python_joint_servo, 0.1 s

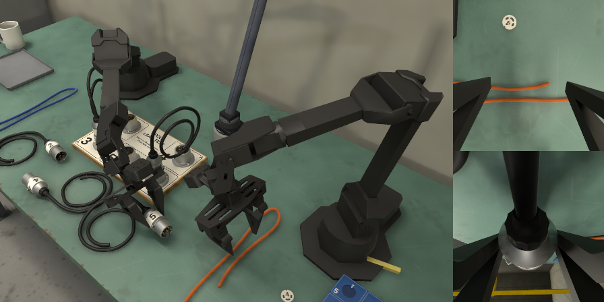R joints 55 51 52 38 44 -57, 377 139 57, -2 71 -70, -100 -4 -1, 40. L joints 30 -9 114 -11 83 -54, 316 367 157, -2 24 -97, 100 6 -1, 66. Camera 633 660 794, -50 -53 -68, -73 68 1
right.servo_j([0.965, 0.899, 0.903, 0.657, 0.767, -0.995])
right.gripper.move(0.040)
left.servo_j([0.531, -0.157, 1.995, -0.201, 1.450, -0.943])
left.gripper.move(0.066)

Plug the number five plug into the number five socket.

right.servo_j([0.965, 0.899, 0.899, 0.651, 0.772, -0.982])
right.gripper.move(0.035)
